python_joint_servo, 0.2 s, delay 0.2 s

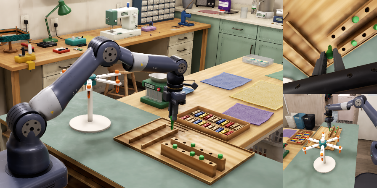R joints 18 58 43 0 79 6, 650 -184 161, 0 1 -100, -40 -92 -1, 18. Torso joints 581. Base. Camera -689 -1161 869, 71 61 -35, 66 -75 4
arm.servo_j([0.306, 1.005, 0.753, 0.008, 1.381, 0.099])
arm.gripper.move(0.018)
torso.move(0.581)
base.move(0.000, 0.000, 0.000)

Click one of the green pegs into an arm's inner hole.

arm.servo_j([0.162, 0.786, 0.944, 0.006, 1.416, 0.087])
arm.gripper.move(0.013)
